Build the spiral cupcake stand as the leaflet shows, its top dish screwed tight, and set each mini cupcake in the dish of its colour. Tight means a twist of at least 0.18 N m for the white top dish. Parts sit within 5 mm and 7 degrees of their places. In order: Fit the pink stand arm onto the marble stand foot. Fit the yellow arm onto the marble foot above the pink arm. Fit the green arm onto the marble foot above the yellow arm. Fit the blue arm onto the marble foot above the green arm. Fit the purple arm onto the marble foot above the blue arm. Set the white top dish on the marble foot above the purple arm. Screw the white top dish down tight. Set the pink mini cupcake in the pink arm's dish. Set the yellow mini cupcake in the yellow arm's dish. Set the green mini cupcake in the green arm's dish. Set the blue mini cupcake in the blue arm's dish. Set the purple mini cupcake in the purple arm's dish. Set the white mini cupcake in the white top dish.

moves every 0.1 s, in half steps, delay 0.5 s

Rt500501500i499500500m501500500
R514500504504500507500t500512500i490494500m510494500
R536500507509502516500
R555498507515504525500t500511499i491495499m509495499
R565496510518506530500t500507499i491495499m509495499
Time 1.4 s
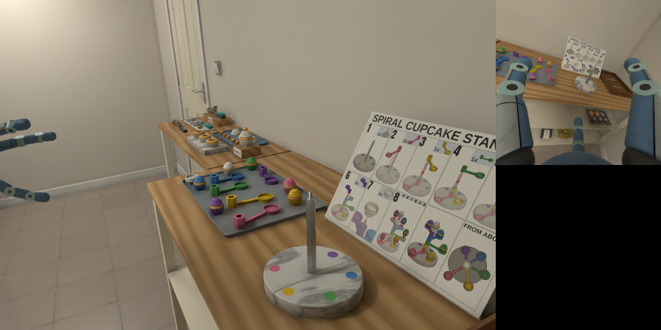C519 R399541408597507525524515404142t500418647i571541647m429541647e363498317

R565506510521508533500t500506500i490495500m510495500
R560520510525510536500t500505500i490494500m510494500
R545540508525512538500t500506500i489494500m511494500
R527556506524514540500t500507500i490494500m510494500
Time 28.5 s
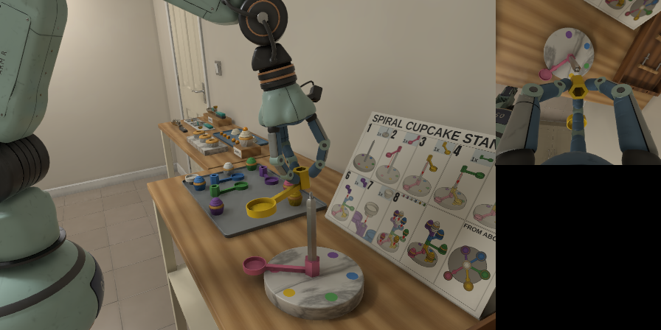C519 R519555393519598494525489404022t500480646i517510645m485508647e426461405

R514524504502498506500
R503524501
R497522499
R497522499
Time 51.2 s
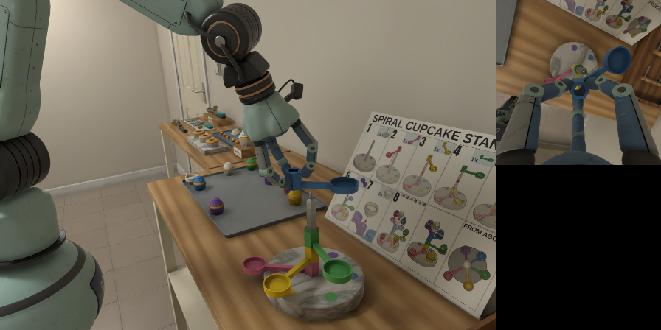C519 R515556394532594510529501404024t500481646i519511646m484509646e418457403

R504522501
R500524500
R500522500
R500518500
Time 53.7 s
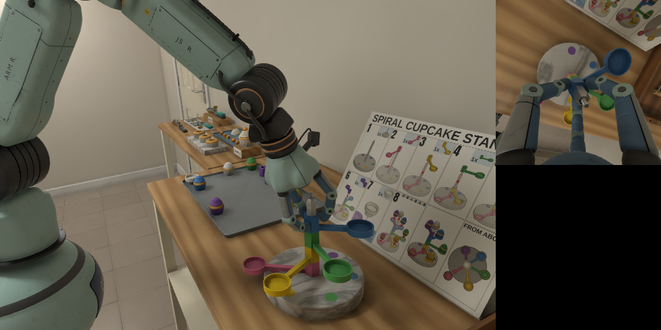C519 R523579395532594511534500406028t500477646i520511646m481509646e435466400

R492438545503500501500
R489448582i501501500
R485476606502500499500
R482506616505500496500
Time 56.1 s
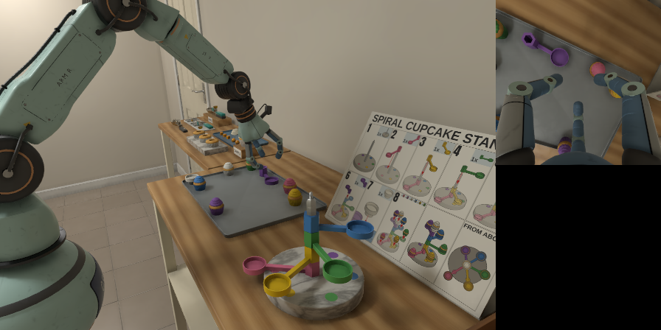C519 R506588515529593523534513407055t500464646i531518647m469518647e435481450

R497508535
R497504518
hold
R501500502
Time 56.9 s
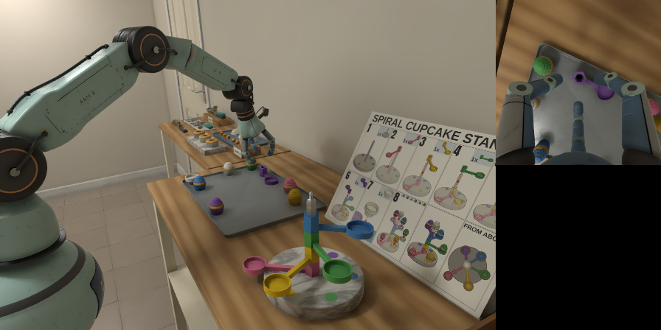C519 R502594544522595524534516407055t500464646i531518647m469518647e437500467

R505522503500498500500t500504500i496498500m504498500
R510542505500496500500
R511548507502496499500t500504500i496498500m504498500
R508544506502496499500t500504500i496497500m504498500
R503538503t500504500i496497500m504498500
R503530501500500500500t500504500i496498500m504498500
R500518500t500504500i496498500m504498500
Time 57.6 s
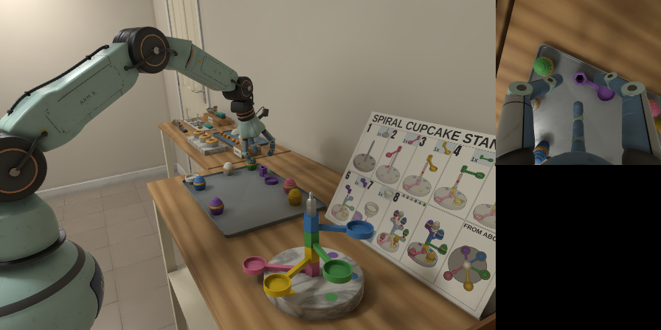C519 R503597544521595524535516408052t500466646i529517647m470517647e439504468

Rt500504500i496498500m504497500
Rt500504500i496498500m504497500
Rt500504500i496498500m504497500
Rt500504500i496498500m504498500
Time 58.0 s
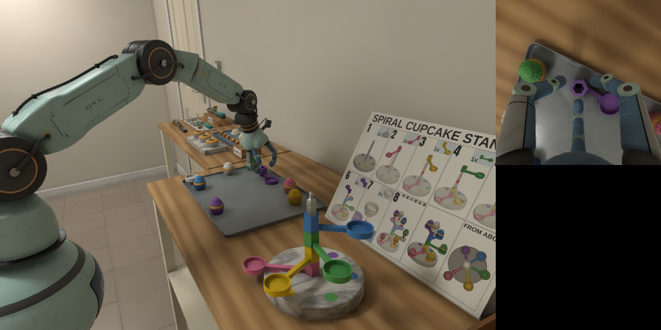C519 R504606545521594525537516408041t500471646i525514647m475514647e441509469

Rt500504500i496497500m504498500
Rt500504500i496497500m505498500
Rt500501500i499499499m502499499
Rt500503498i494497497m505497497
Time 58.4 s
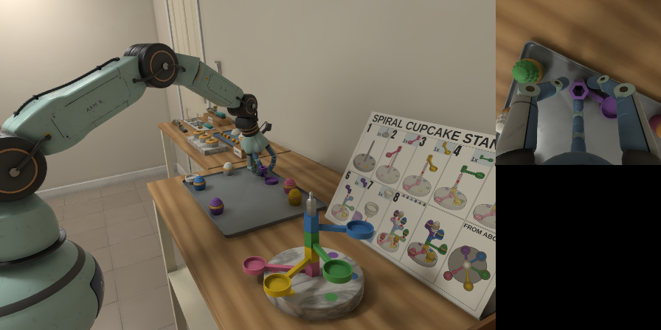C519 R504608545521594525536516408030t500477646i520511647m480511647e441509469

Rt500506497i490495495m509495495
Rt500508496i488494494m511494494
hold
R501494497
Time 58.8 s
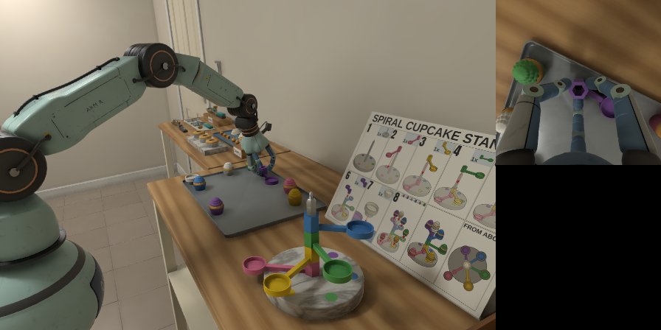C519 R504608545521594525536516408025t500479647i518510647m482510647e441509469

R502466487500496500500
R504438469500492500500
R511430437500480500500
R518440408500470500500
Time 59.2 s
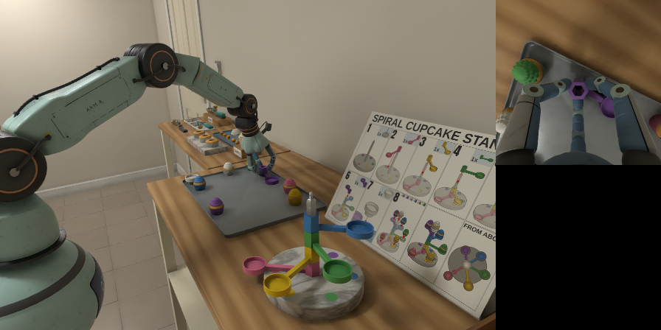C519 R504608545521594525536516408023t500480646i517509646m483509646e441509469

R522446394500464500500
R522450387500458500500
R520454390500456500500
R520454390498456501500
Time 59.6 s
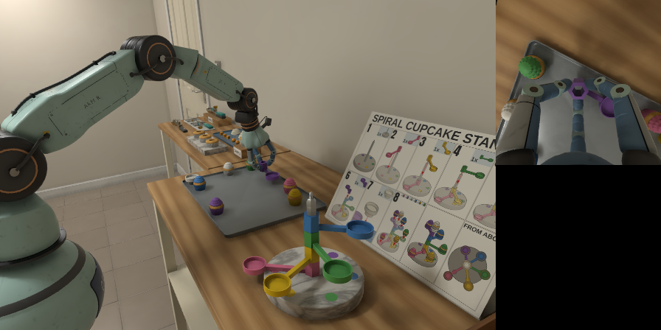C519 R505599540520594526541516410023t500480646i517510646m483509646e440499463

R524454389498454501500
R524454389500450500500
R522454387500450500500
R522456389500450500500
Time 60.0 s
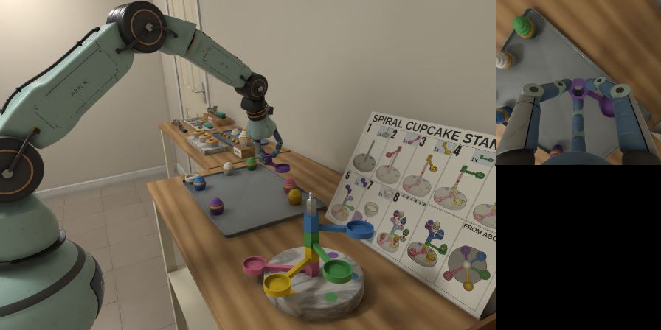C519 R510587517512594532565516426023t500480646i517510646m483509646e442485447

R523460387500448500500
R523464387498448501500
R525468386498448501500
R526472382500446500500
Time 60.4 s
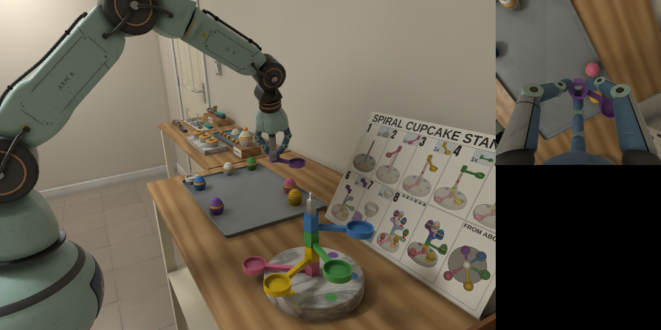C519 R514577492501594534587516454023t500480646i517510646m483509646e443479434

R525478380500448500500
R524480382500450500500
R523482380498452501500
R525480378498452501500
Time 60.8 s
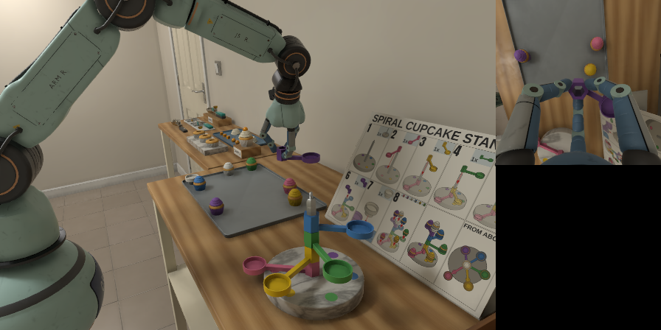C519 R519567465487594532599515495023t500480646i517510646m483509646e448479423

R524482382500454500500
R524484382500456500500
R523484385498460501500
R523484391498464501500
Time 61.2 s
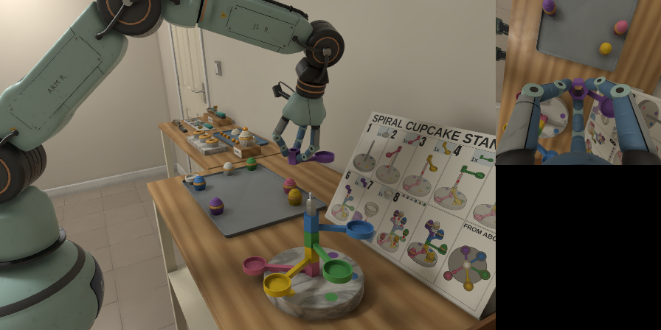C519 R524562441477594527595515529023t500480646i517510646m483509646e454484414

R518486410500470500500
R513492437500480500500
R507494464497490499500
R503498484497496499500
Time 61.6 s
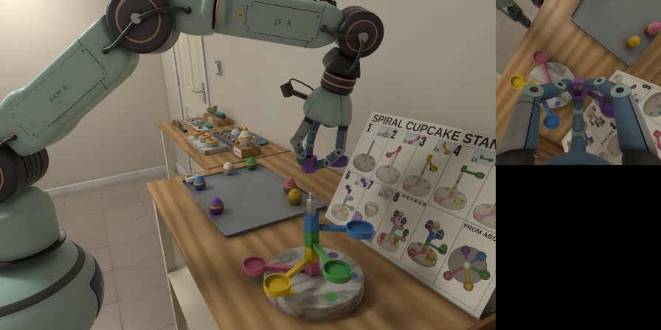C519 R529558415470594518580515558023t500480646i517510646m483509646e461493404

R500500494
R501500497500498500500
hold
hold
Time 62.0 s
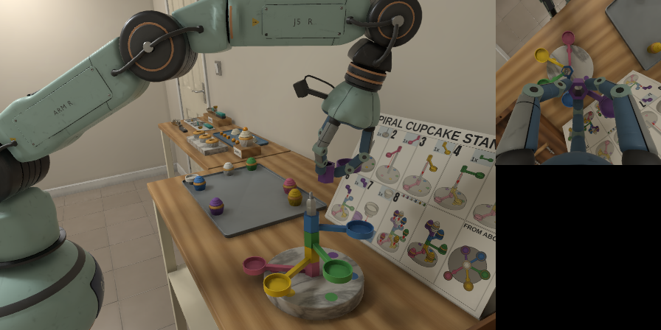C519 R532555396467594511567515573023t500480646i517510646m483509646e466501398

hold
R481502500497500499500
R463504497497498497500
R459504497496498495500
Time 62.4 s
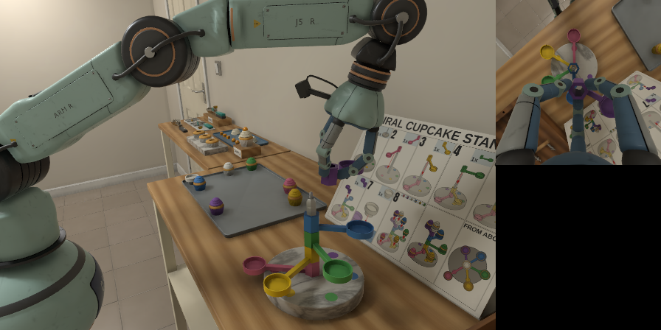C519 R532555395467594511566515574023t500480646i517510646m483509646e466502398

R467510496496498495500
R483518499
R496522501
R500524500
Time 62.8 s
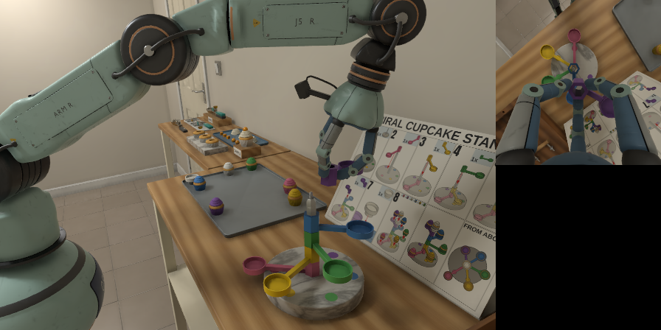C519 R530556395468594510566515574023t500480646i517510646m483509646e462494399

R500522500
R500520500
R500518500
R500518500500496500500
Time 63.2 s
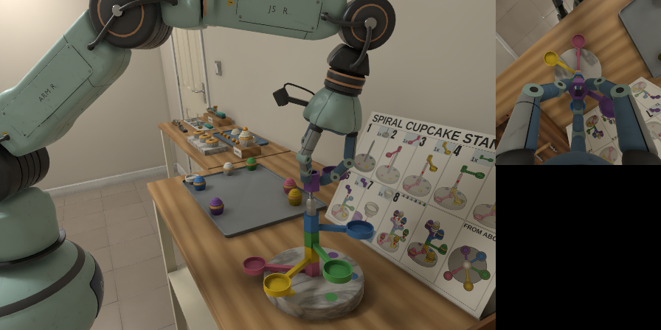C519 R524559395470595508565515574023t500480646i517510646m483509646e457487399

R500518500500492500500
R502518499500486500500
R502518499499480498500
R502522499499486498500
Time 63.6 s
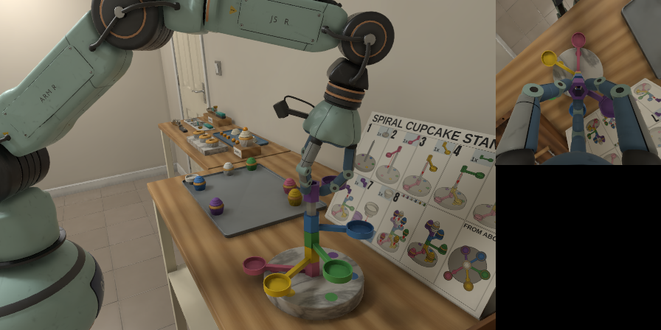C519 R524564395470595508565515574023t500480646i517510646m483509646e457488399

R502524499
hold
hold
Ri489493495m509496496
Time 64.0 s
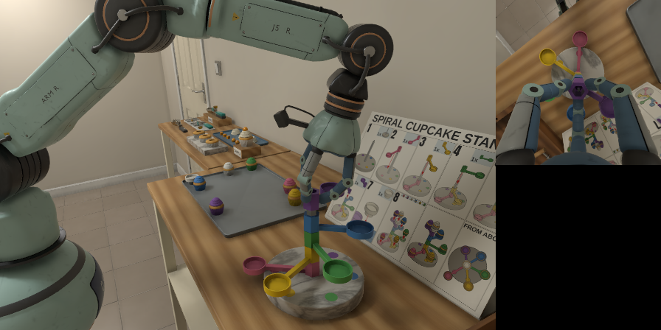C519 R524567395469595505559515579023t500480646i517510646m483509646e458488400

hold
Rt500505498i492495496m507497497
R501506497500502500500t500502499i497498499m502499499
R502506499500504500500t500499500i501501500m499500500
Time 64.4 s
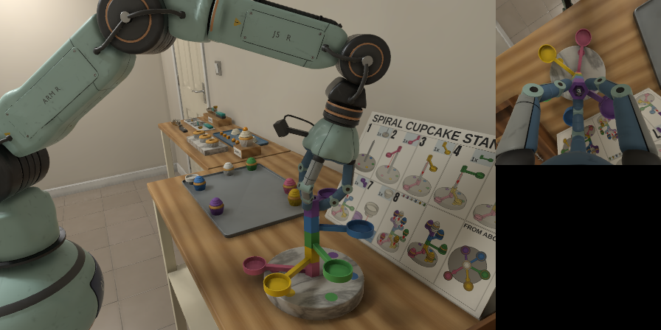C519 R524570395470595504556514582023t500480646i517510646m484509645e459489401

R502504499501500502500t500497500i502502500m497502500
R504500499t500495500i504503500m495503500
R506496498500498500500t500482501i515509500m484509501
R508488499t500478501i521513500m480512501
R520474497i516510500
R530460503i508505500
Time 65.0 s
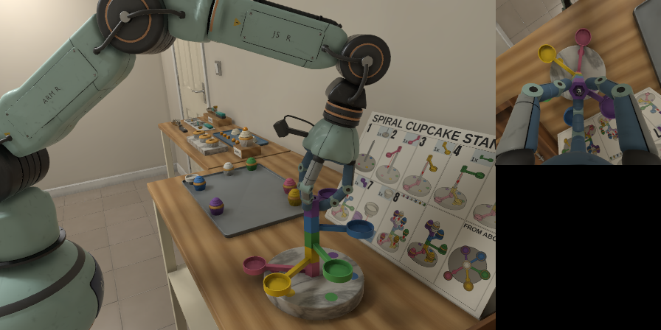C519 R524570395470595504557514581025t500479646i519510646m483509645e459489400

R522460528501498497500
R502466563503496495500
R470476586504496488500
R444488599507494483500
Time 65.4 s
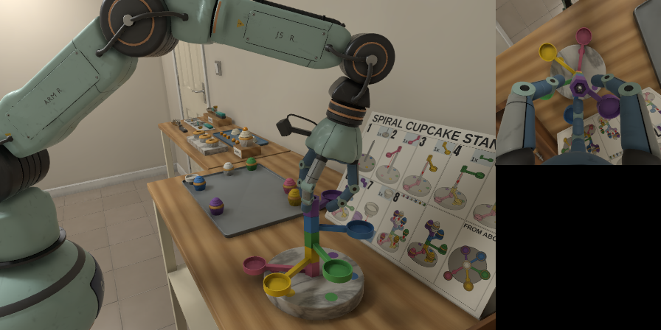C519 R526569395469595504556514582062t500460647i534520647m468518646e460491400

R432494599509494476500
R430496599511494469500
R431494597513494462500
R429496597516494459500
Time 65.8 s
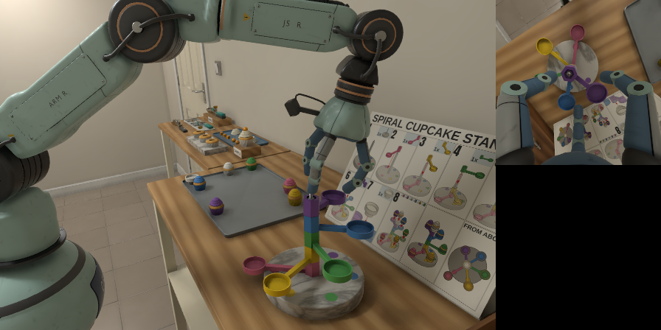C519 R529561404472596505554512583073t500455647i539523647m462522646e457486405

R430498595517494456500
R430498595515494455500
R432500594513494458500
R435504595512494460500
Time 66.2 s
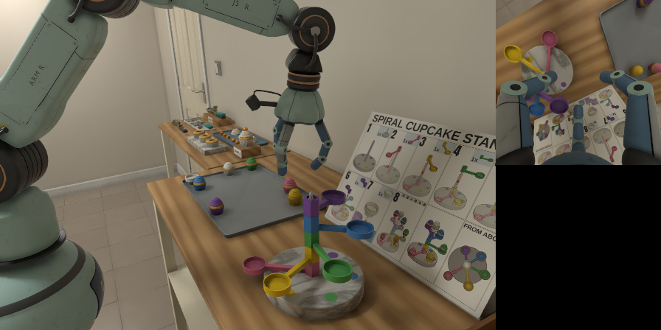C519 R515559426492599510551495586073t500455647i539523647m462522646e434466413

R440510592506494468500
R444514586503492478500
R453516573500494487500
R459518566498494494500
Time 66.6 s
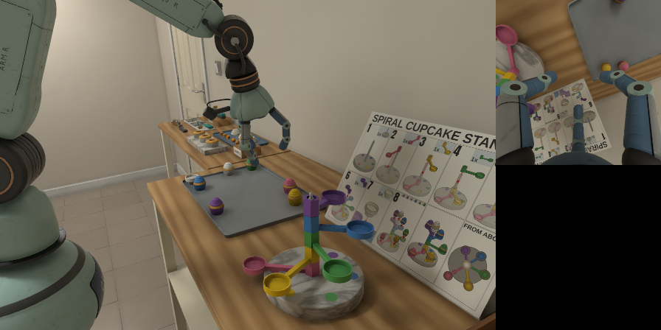C519 R501558448525594521541470586073t500455647i539523647m462522646e409455414

R458524571496494499500
R451532580492494507500
R447538587486492515500
R444544592482490523500
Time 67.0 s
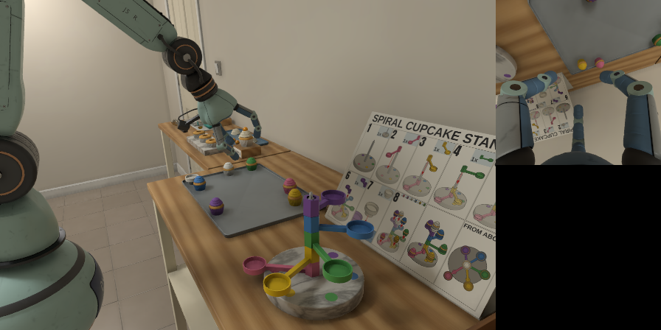C519 R488560467543586527528459586073t500455647i539523647m462522646e401453415

R444546597480490530500
R444546597481490532500
R446546596483490531500
R445546594485490530500
